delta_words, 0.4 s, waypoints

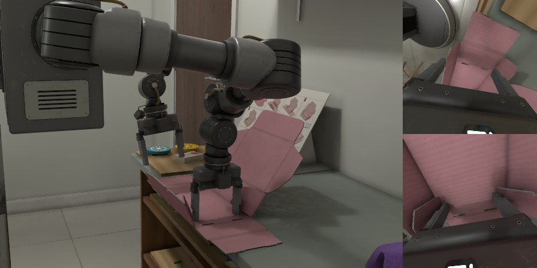R 45 449 1121, 0 100 0, 91 0 41, 100. L -103 367 1338, 18 97 -14, 85 -8 52, 106. Camera 1264, 0 22 98, 100 -2 0

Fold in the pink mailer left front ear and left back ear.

R right 1 down 8 away 1 tipaway 0 open 1 L left 15 down 2 away 13 tipnear 1 ccw 1 tipright 1
